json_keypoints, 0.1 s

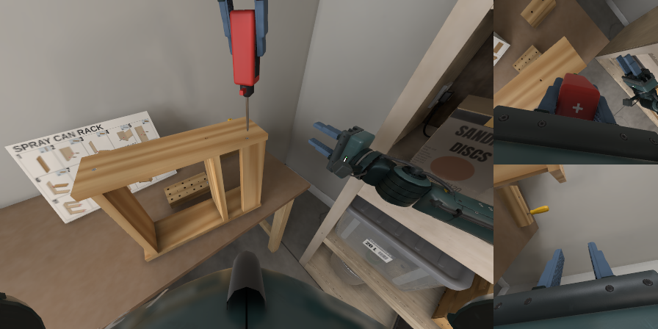R 497 -189 332, 87 49 0, 0 0 100, 40. L 473 -1 529, 25 -11 -96, -37 -93 1, 42. Base. Head 0 42. Camera 112 0 569, 74 0 -67, 0 -100 0
{"right": {"points": [392.4, -247.8, 331.8, 497.1, -189.0, 302.3, 496.9, -189.0, 362.2]}, "left": {"points": [442.7, 12.1, 644.7, 461.5, -30.0, 529.7, 484.5, 27.3, 529.1]}, "base": [0.0, 0.0, 0.000], "head": [-0.001, 0.734]}

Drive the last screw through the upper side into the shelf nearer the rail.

{"right": {"points": [392.8, -247.8, 331.1, 497.5, -189.0, 301.5, 497.3, -189.1, 361.4]}, "left": {"points": [442.8, 12.0, 651.5, 463.7, -25.3, 536.4, 482.6, 23.0, 535.9]}, "base": [0.1, 0.0, 0.000]}
